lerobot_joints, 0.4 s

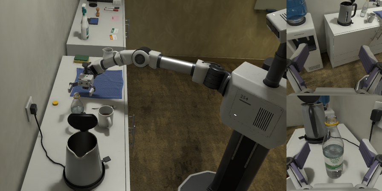R joints 106 69 38 71 -92 58, 532 -725 176, 83 55 0, 55 -83 0, 95. L joints 167 43 106 42 -50 71, 548 279 395, 42 -87 -28, -90 -43 -1, 96. Torso joints 698. Camera 1209 194 1061, -63 -48 -62, -66 75 9
{"right_j1.pos": 105.8, "right_j2.pos": 68.7, "right_j3.pos": 38.5, "right_j4.pos": 71.4, "right_j5.pos": -91.8, "right_j6.pos": 58.4, "right_grip.pos": 99, "left_j1.pos": 166.6, "left_j2.pos": 43.5, "left_j3.pos": 105.7, "left_j4.pos": 41.7, "left_j5.pos": -49.7, "left_j6.pos": 70.6, "left_grip.pos": 100, "t1.pos": 698.3}

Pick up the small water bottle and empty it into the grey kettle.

{"right_j1.pos": 87.0, "right_j2.pos": 64.8, "right_j3.pos": 34.2, "right_j4.pos": 89.3, "right_j5.pos": -97.4, "right_j6.pos": 54.4, "right_grip.pos": 99, "left_j1.pos": 166.7, "left_j2.pos": 43.6, "left_j3.pos": 105.7, "left_j4.pos": 41.7, "left_j5.pos": -49.6, "left_j6.pos": 70.7, "left_grip.pos": 100, "t1.pos": 698.4}
